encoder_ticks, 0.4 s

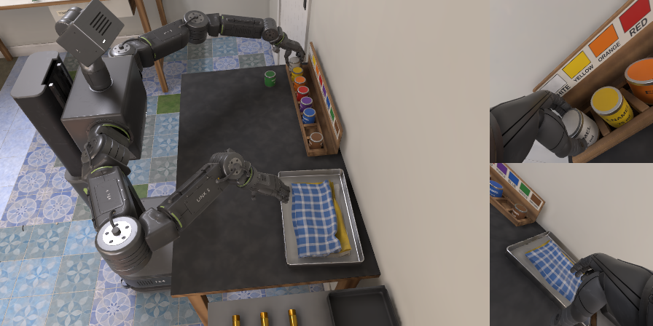R joints 122 74 -120 124 64 -61 58, 500 -291 151, 5 0 -100, 100 0 5, 72, tips 13 -3 104, 17 82 105, 3 82 105, -11 82 102, -23 82 89. L joints 88 46 -104 46 94 -36 8, 704 442 53, 9 1 -100, -99 -10 -9, 39, tips 13 -13 104, 17 -65 105, 3 -63 106, -11 -57 102, -23 -59 92. Torso joints 635. Base. Camera 431 -829 998, 1 62 -79, 100 -8 -5
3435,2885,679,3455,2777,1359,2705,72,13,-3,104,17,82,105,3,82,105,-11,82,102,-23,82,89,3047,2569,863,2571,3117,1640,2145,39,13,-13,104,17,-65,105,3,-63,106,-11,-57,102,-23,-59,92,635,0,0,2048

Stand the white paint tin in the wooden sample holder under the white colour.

3435,2885,679,3455,2777,1359,2705,73,13,-4,104,17,82,105,3,82,105,-11,82,102,-23,83,89,3040,2567,864,2568,3116,1648,2146,24,14,-30,101,17,-54,103,4,-57,104,-11,-57,102,-23,-59,92,636,0,0,2048
